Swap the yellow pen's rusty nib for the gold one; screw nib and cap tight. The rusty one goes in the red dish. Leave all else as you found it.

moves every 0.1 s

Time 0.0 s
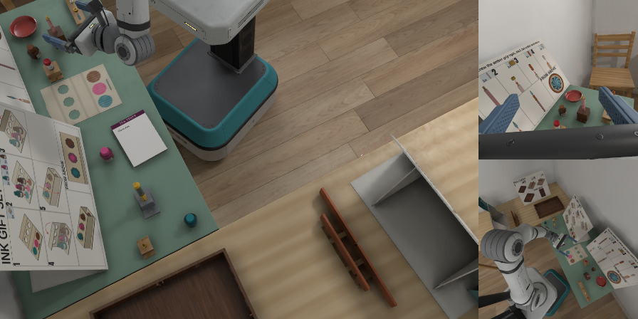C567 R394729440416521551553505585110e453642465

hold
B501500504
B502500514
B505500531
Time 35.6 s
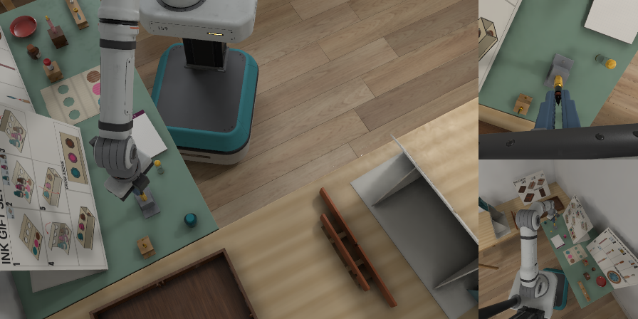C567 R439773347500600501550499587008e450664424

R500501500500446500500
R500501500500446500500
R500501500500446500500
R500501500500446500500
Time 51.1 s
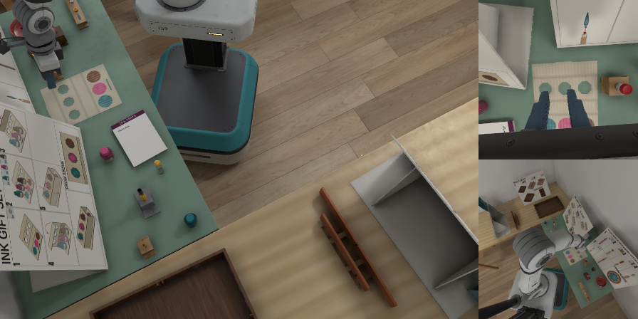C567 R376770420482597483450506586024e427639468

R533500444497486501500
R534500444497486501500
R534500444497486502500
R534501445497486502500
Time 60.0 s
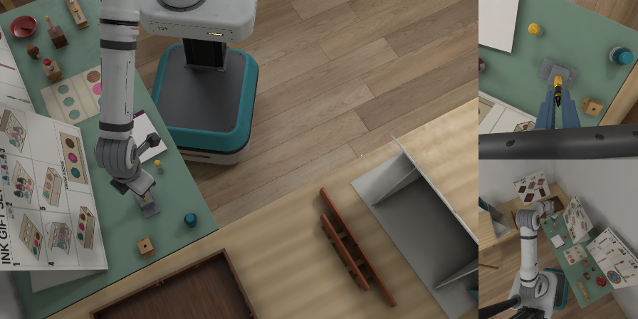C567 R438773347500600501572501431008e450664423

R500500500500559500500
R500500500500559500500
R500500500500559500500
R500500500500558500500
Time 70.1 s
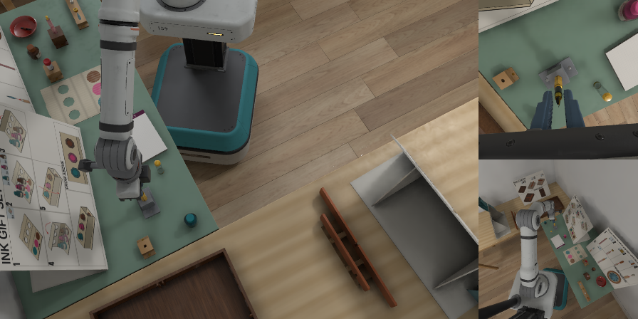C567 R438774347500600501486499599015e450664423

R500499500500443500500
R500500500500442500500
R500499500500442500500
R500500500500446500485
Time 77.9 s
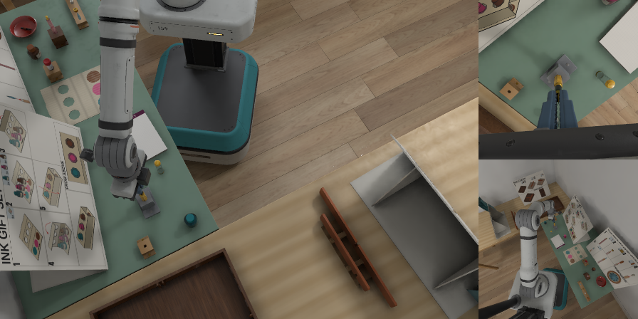C567 R439772347500600501522500598004e450664424

R500500500500553500500
R500500500500553500500
R500500500500554500500
R500500500500554500500
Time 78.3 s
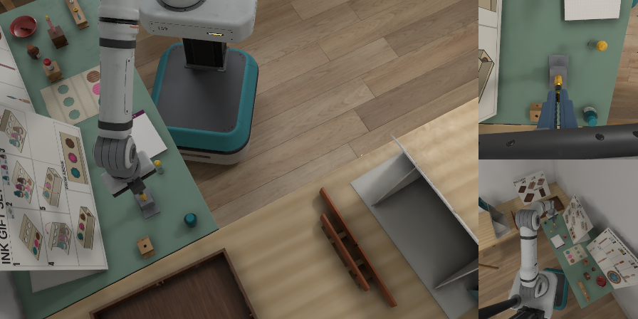C567 R439772347500600501588499547004e450664424

R500500500500552500500
R500500500500546500500
R500500500500538500500
R500500500500527500500
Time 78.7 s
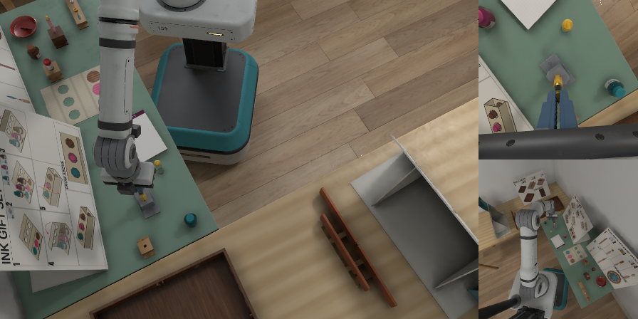C567 R439772346501600501599500489004e450664424

R500500500500519501500
R500500500500513501500
R500500500500509500500
R500500500500505500500
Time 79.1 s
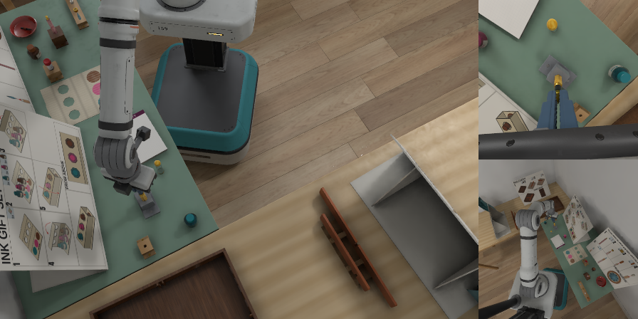C567 R439772346500600501593500464004e450664424

hold
hold
R500500500500501501523
hold
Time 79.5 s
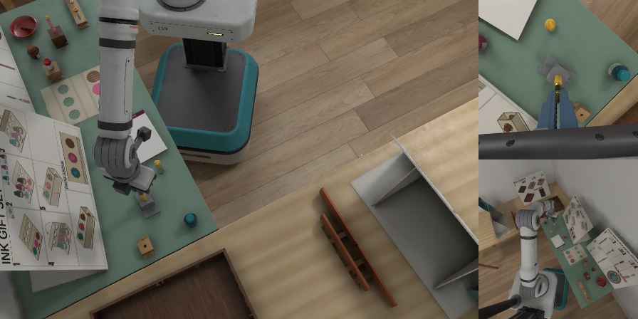C567 R439772346500600501593500462005e450664424

hold
R500499500500500500500
hold
hold
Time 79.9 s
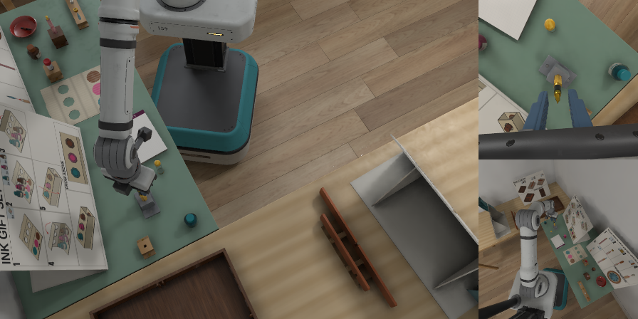C567 R439772346500600501592500462027e450664424

hold
hold
R500495500500494500507
R500490502500486500500
R502484507500474500500
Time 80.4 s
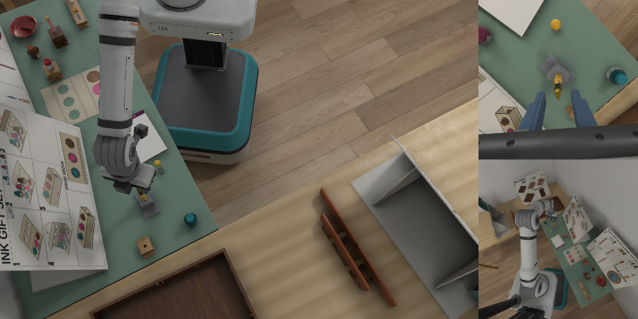C567 R439769347500600501597500474034e450663425

R505483515500463500500
R509489526500453500500
R513499537500447500500
R514509540500445500500
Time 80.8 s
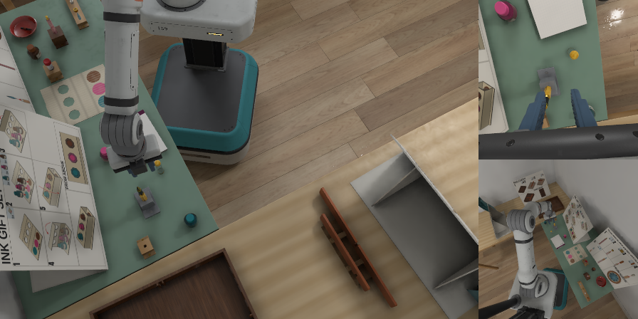C567 R443767359500600500591500541034e452655432

R513515536500445500500
R509523527500449500500
R507527520501455500500
R504523511501468500500
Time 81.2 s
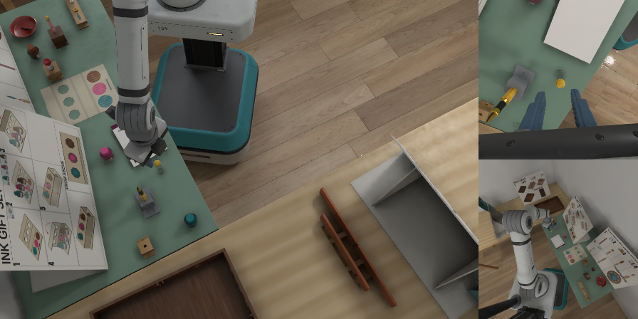C567 R447776369500600501544499590034e454652435

R502515505500480500500
R500507502500490500500
hold
R500500500
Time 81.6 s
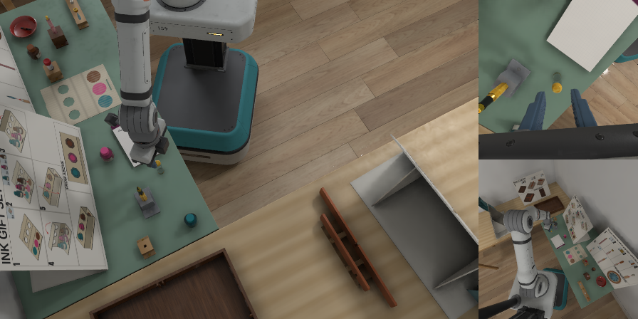C567 R447779370500600501532499595034e454653434

hold
R500500500500500500494
R500503499500496500500
R499508499500491500500
R499515499500482500500
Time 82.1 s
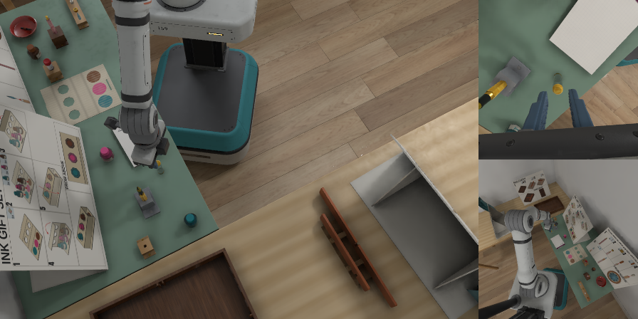C567 R447781369500600501524499597028e454654433

R499521499500474500500
R500525500500469500500
R500524500500470500500
R500518500500477500500
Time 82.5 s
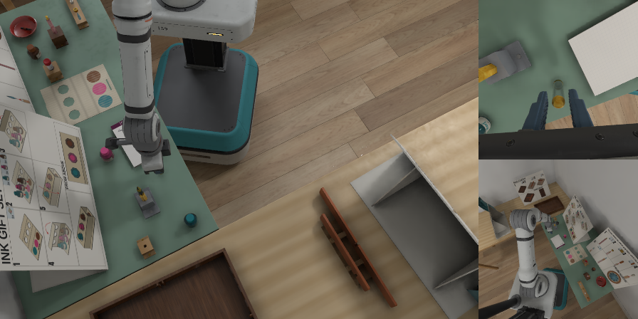C567 R447791369500600501482499598028e453659427

R500511500500485500472
R500505500499493500500
hold
hold
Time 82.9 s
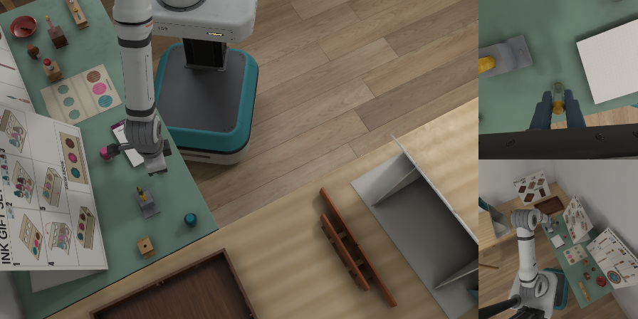C567 R447793369500600500473500596016e453661426

hold
hold
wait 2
R500493500500496500500
R500485500500492500500
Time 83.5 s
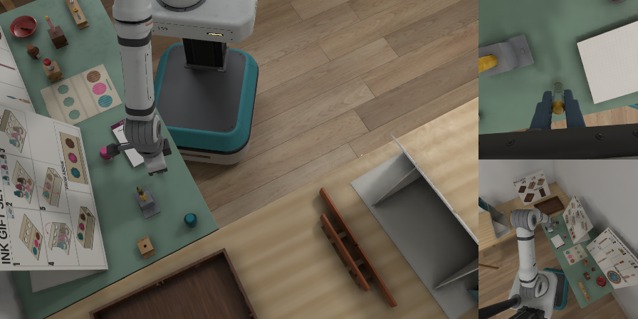C567 R447791369500600500470500595016e453661426

R499470498500485500500
R498458494500479500500
R496448490501473500500
R495445487501470500500
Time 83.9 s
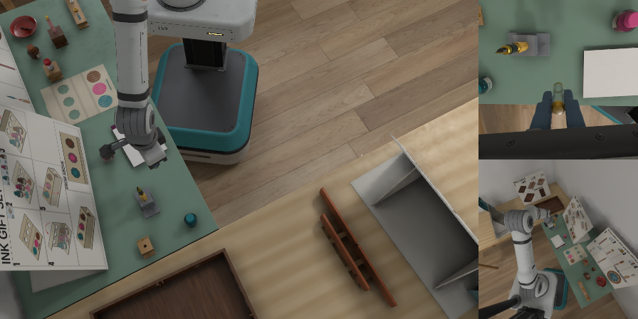C567 R446776367500600500446500584016e453653433

R493446480500468500500
R491452473500467500500
R488469464500470500500
R487487460500474500500
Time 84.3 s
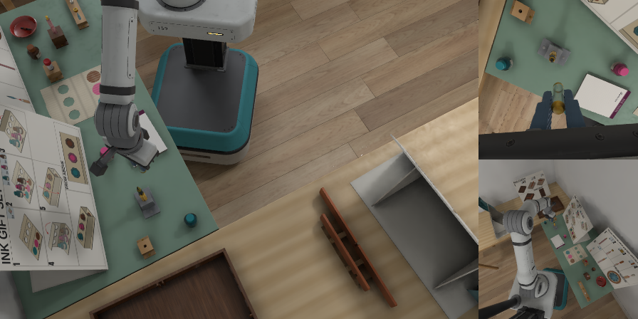C567 R441757354500600500412500548016e452652436

R489498466500482500500
R493500478500489500500
R497499491500495500500
R499500497
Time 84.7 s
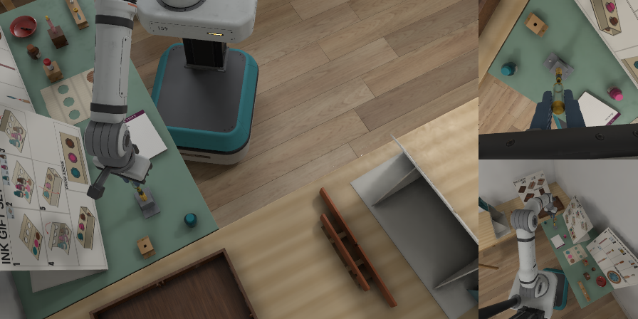C567 R439756346500600501406500535016e451658429

hold
hold
R500503501
R500507502
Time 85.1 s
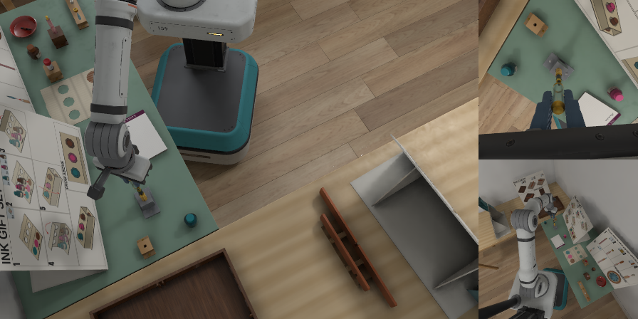C567 R439757346500600501406500535016e451658429

R499513502
R499517501
R500516500
R501513500
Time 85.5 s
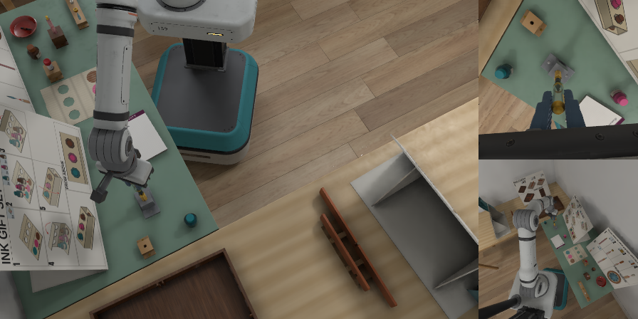C567 R438763347500600501406500535016e450660427

R501509501
R500508501
R500507500
R500506500
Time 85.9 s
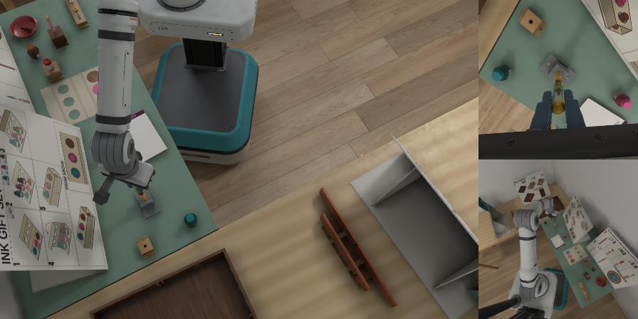C567 R439767347500600501406500535016e450661426

R500503500
hold
hold
R500502500
R500505500
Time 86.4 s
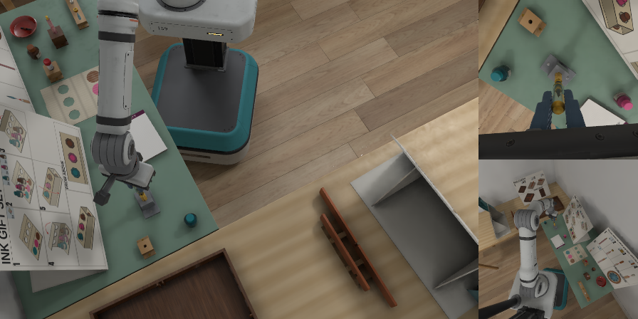C567 R439768347500600501406500535016e450662425

R500508501
R500508501
R500507500
R500505500499503500500
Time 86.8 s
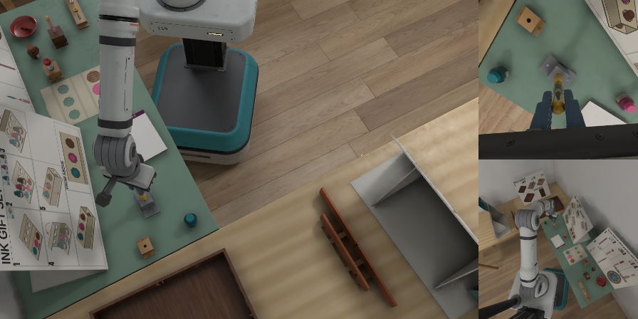C567 R439771347500600501406500535016e450663424

R500503500499523500500
R500501500500544500500
R500501500500556500500
R500501500500558500500
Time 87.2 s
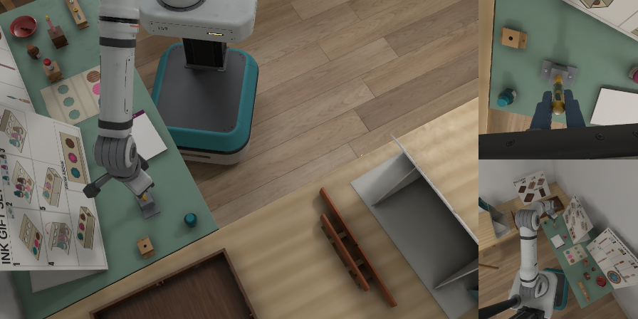C567 R439772347500600500436500577016e450663424

R500501500500558500500
R500501500500559500500
R500501501500559500500
R500501501500559500500
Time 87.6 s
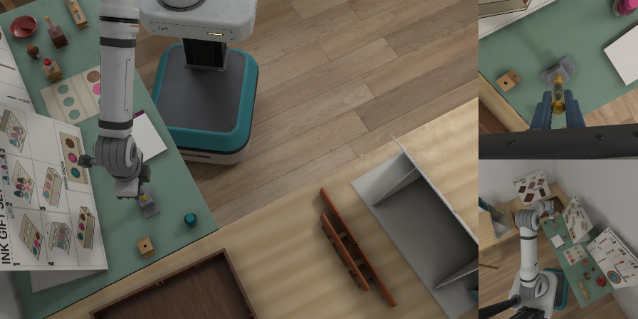C567 R439772347500600500504500600016e450663424

R500501501500558500500
R500501501500558500500
R500501501500558500500
R500501501500559500500
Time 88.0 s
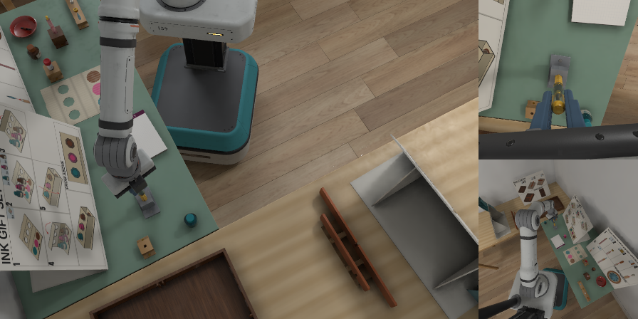C567 R439772347500600500583500556016e450663424

R500501501500559500500
R500501501500559500500
R500501501500558500500
R500501501500558500500
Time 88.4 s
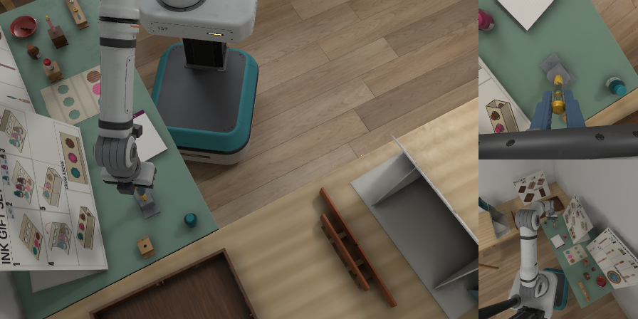C567 R438772347500600500597500476016e450663424

R500501501500559500500
R500501501500559500500
R500501501500559500500
R500501501500558500500
